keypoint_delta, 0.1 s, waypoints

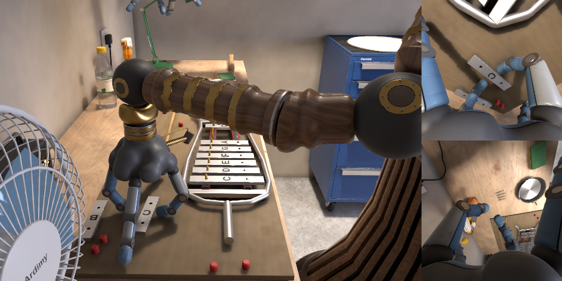R -172 190 1504, 0 100 0, 53 0 -85, 23, tips 0 -21 179, 146 0 158, 0 21 179, -144 0 159. L -131 481 633, 0 100 0, 99 0 -11, 36, tips 0 28 163, 146 0 158, 0 -28 163, -144 0 159. Base. Camera 499, 0 44 90, 100 0 0

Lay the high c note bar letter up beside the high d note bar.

R500500500497500504502500497t500500500i500500500m500500501r498500498 L499501500505500499496501500t500500500i500500500m500499500r497500498
